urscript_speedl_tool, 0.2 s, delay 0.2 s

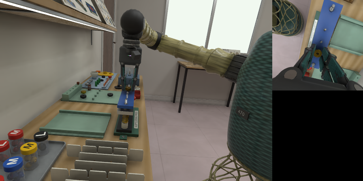R -17 176 626, 0 100 0, -100 0 1, 23. Base. Camera 315, 2 30 95, 100 -7 0

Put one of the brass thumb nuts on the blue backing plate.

speedl(in_tool([0.000, 0.000, 0.000, 0.00, 0.00, 0.00]), a=5)
rq_move(169)
set_base([0.000, 0.000, 0.00])
